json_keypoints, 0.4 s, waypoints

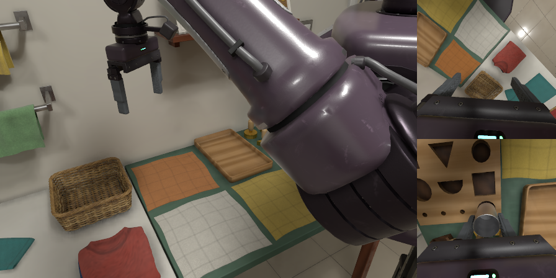R 286 -549 92, 0 0 -100, 58 81 0, 49. L 513 -18 405, 0 0 -100, 0 100 0, 110. Base. Camera 102 451 648, 40 -76 -51, -89 -45 -4
{"right": {"points": [287.0, -549.5, 212.0, 266.5, -577.1, 92.0, 306.4, -521.3, 91.9]}, "left": {"points": [513.0, -17.9, 525.4, 513.0, 47.4, 405.5, 512.9, -82.6, 405.2]}, "base": [0.0, 0.0, 0.000]}

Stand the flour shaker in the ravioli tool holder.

{"right": {"points": [286.4, -549.8, 208.8, 269.1, -573.6, 88.9, 303.2, -525.9, 88.8]}, "left": {"points": [511.9, -17.3, 525.9, 512.0, 47.9, 406.0, 511.9, -82.1, 405.9]}, "base": [0.0, -0.2, 0.000]}
